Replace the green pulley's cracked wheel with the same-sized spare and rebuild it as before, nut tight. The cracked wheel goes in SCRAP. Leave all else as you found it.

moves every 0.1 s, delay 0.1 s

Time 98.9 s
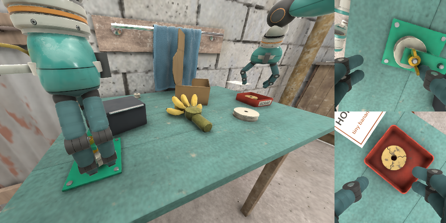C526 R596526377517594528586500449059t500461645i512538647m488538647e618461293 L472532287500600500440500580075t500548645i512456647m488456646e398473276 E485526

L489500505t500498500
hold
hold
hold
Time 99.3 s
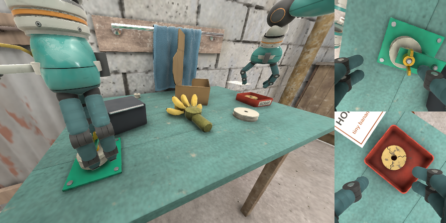C526 R596526377517594528586500449059t500461645i512538647m488538647e618461293 L469532289500600500440500580074t500546645i512456647m488456646e396472274 E485526

L493500503500505500500t500496496i500504495m500505494
L487500506500510500500t500491491i500512484m500513484
L484500507500512500500t500489486i500512485
L486501506500511500500t500489488i500510490m500510491
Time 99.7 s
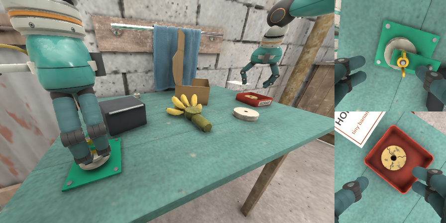C526 R596526377517594528586500449059t500461645i512538647m488538647e618461293 L466532290500600500446500584062t500541642i512462641m488463640e393472273 E485526

L492501504500507500500t500492492i500510496m500510497
Li500510499m500506499
L500501500t500497499i500505499m500506499
L500503500t500495501i500505500m500505500
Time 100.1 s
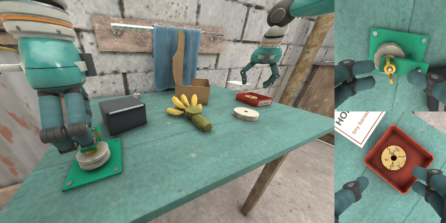C526 R596526377517594528586500449059t500461645i512538647m488538647e618461293 L463532292500600500455500589037t500529629i512475631m488475631e391471270 E485526

L500505500t500492501
L500506500t500494499i500503499m500502499
L500507500t500499500i500501500m500501500
L500507500t500499499i500503499m500503499
